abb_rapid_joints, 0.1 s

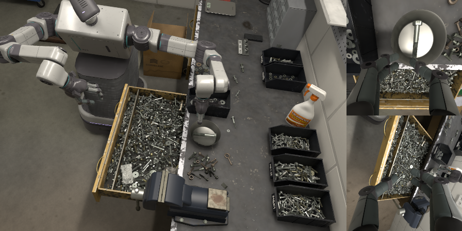R joints 133 9 -74 75 127 -86 -44, 627 147 346, -27 51 -82, -38 72 57, 27, tips 0 -23 145, 12 21 146, -12 21 146. L joints 97 87 -48 84 -99 111 -7, 558 612 223, 1 9 -100, 100 -2 0, 22, tips 0 20 146, 12 -19 146, -12 -19 147. Torso joints 38. Camera 1351 499 1297, -59 -1 -81, -12 99 8
T_ROB_R: MoveAbsJ [133.0,8.7,-74.1,74.9,126.5,-86.2,-43.5], vmax, fine, tool0;
T_ROB_R: g_MoveTo 26.9;
T_ROB_R: Set_thumb [0.0,-22.8,145.2];
T_ROB_R: Set_index [11.5,20.9,146.2];
T_ROB_R: Set_middle [-11.5,21.5,146.3];
T_ROB_L: MoveAbsJ [97.2,87.4,-48.2,84.1,-98.8,111.0,-7.3], vmax, fine, tool0;
T_ROB_L: g_MoveTo 21.9;
T_ROB_L: Set_thumb [0.0,20.1,145.7];
T_ROB_L: Set_index [11.5,-18.8,146.2];
T_ROB_L: Set_middle [-11.5,-19.0,146.7];
Set_torso [37.8];

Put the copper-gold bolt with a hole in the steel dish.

T_ROB_R: g_MoveTo 27.0;
T_ROB_R: Set_thumb [0.0,-22.8,145.0];
T_ROB_R: Set_index [11.5,21.2,146.3];
T_ROB_R: Set_middle [-11.5,21.0,146.3];
T_ROB_L: MoveAbsJ [95.6,91.9,-48.0,95.6,-94.2,110.3,0.5], vmax, fine, tool0;
T_ROB_L: Set_thumb [0.0,20.1,145.8];
T_ROB_L: Set_index [11.5,-18.9,146.2];
T_ROB_L: Set_middle [-11.5,-18.4,146.4];
